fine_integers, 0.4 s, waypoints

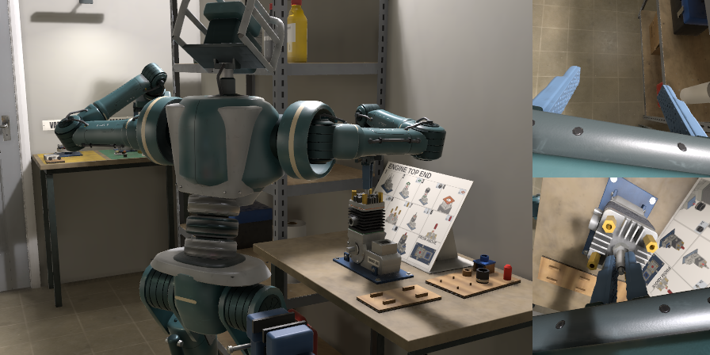R 495 -172 253, 0 -1 -100, 99 12 0, 11. L 339 530 422, 46 49 -74, 72 -69 0, 95. Base. Camera -1178 -864 612, 83 52 -18, 53 -85 -1
49472,-17173,25349,20834,23426,-55,1114,33896,52978,42150,-24761,-10603,-9476,9497,0,0,0

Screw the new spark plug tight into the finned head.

49562,-17161,25249,29114,11524,102,731,33931,52961,42206,-24757,-10599,-9487,9497,-16,-6,-3
